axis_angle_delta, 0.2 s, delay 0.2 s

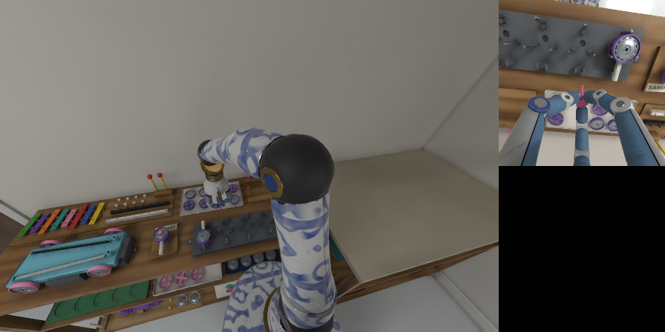R 437 159 937, 0 1 -100, 40 92 1, 11, tips 0 -12 146, 10 6 147, -15 9 146. Base. Camera 22 133 1485, 73 -17 -66, -22 -98 0

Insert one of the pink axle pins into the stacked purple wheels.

position: -5.9 6.7 -0.8; rotation: 0.18 0.98 -0.04 0.5; gripper: 0.0; thumb: 0.0 1.0 -0.5; index: -1.5 -0.7 -0.9; middle: 1.4 -0.8 -0.8
base: 0.0 0.0 0.0
